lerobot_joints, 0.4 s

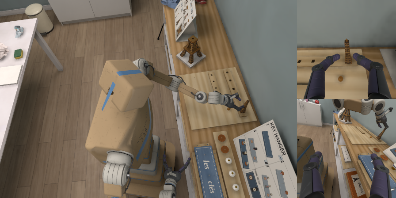R joints 2 44 -23 117 -53 9 107, 269 -95 124, 11 94 -33, 98 -5 19, 126, tips 0 -74 146, 0 74 147. L joints 37 16 -38 78 23 -61 120, 640 300 140, 79 26 -56, 29 -96 -3, 33, tips 0 25 146, 0 -24 146. Torso joints 542. Base. Camera 277 -434 1381, -16 49 -86, 98 15 -9
{"right_j1.pos": 1.8, "right_j2.pos": 43.9, "right_j3.pos": -23.3, "right_j4.pos": 116.5, "right_j5.pos": -53.2, "right_j6.pos": 9.5, "right_j7.pos": 107.4, "right_grip.pos": 100, "right_thumb_x.pos": 0.0, "right_thumb_y.pos": -74.4, "right_thumb_z.pos": 146.1, "right_index_x.pos": 0.0, "right_index_y.pos": 73.7, "right_index_z.pos": 146.7, "left_j1.pos": 36.9, "left_j2.pos": 16.1, "left_j3.pos": -37.6, "left_j4.pos": 78.0, "left_j5.pos": 22.5, "left_j6.pos": -61.4, "left_j7.pos": 119.7, "left_grip.pos": 26, "left_thumb_x.pos": 0.0, "left_thumb_y.pos": 24.8, "left_thumb_z.pos": 146.3, "left_index_x.pos": 0.0, "left_index_y.pos": -24.3, "left_index_z.pos": 146.4, "t1.pos": 542.3, "forward.pos": 0.0, "left.pos": 0.0, "turn_left.pos": 0.0}

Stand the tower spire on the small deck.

{"right_j1.pos": 1.6, "right_j2.pos": 44.0, "right_j3.pos": -23.2, "right_j4.pos": 116.6, "right_j5.pos": -53.1, "right_j6.pos": 9.5, "right_j7.pos": 107.3, "right_grip.pos": 100, "right_thumb_x.pos": 0.0, "right_thumb_y.pos": -74.4, "right_thumb_z.pos": 146.1, "right_index_x.pos": 0.0, "right_index_y.pos": 73.6, "right_index_z.pos": 146.8, "left_j1.pos": 39.5, "left_j2.pos": 11.0, "left_j3.pos": -34.3, "left_j4.pos": 58.8, "left_j5.pos": 17.5, "left_j6.pos": -46.3, "left_j7.pos": 122.4, "left_grip.pos": 26, "left_thumb_x.pos": 0.0, "left_thumb_y.pos": 24.9, "left_thumb_z.pos": 146.3, "left_index_x.pos": 0.0, "left_index_y.pos": -24.4, "left_index_z.pos": 146.3, "t1.pos": 542.3, "forward.pos": -0.2, "left.pos": 0.0, "turn_left.pos": 0.0}
